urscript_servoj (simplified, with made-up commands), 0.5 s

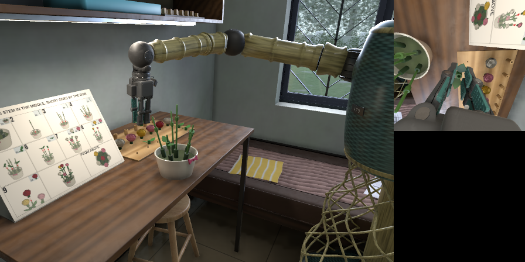R joints 100 31 78 74 -83 -85 4, 925 -176 169, 5 -4 -100, 60 -80 6, 20. Torso joints 612. Camera 839 855 493, -11 -93 -34, -99 11 2
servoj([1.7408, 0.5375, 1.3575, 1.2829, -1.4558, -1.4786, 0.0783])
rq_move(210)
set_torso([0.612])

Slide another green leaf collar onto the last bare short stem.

servoj([1.8553, 0.4997, 1.3776, 1.4185, -1.4547, -1.5596, 0.4324])
rq_move(255)
